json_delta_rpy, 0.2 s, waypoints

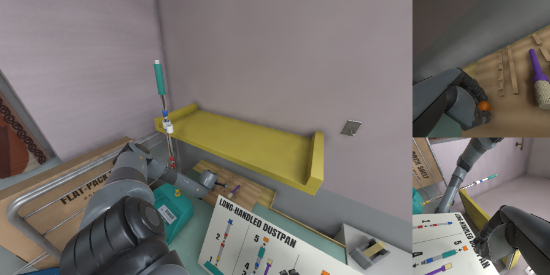R 327 40 1072, 61 60 -52, -3 67 74, 0, tips 15 38 123, 24 49 124, 6 50 124, -13 51 121. L 524 498 848, 4 3 -100, -76 -65 -5, 19, tips 16 -27 124, 25 -62 125, 6 -63 124, -14 -59 121. Head 50 31. Camera 108 69 1554, 55 66 -52, 77 -64 0

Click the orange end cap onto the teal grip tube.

{"right": {"thumb": {"thumb_x": 0.3, "thumb_y": 3.3, "thumb_z": -0.9}, "index": {"index_x": 0.0, "index_y": 2.1, "index_z": 0.0}, "middle": {"middle_x": 0.0, "middle_y": -0.4, "middle_z": -0.1}, "ring": {"ring_x": 0.4, "ring_y": 0.1, "ring_z": 0.0}}, "left": {"position": {"x": -0.1, "y": 0.0, "z": -0.2}, "grip": 0.19, "thumb": {"thumb_x": 0.1, "thumb_y": 0.8, "thumb_z": -0.1}, "index": {"index_x": 0.1, "index_y": -0.6, "index_z": -1.2}, "middle": {"middle_x": 0.0, "middle_y": 2.0, "middle_z": 0.0}, "ring": {"ring_x": 0.0, "ring_y": 5.0, "ring_z": 0.0}}}
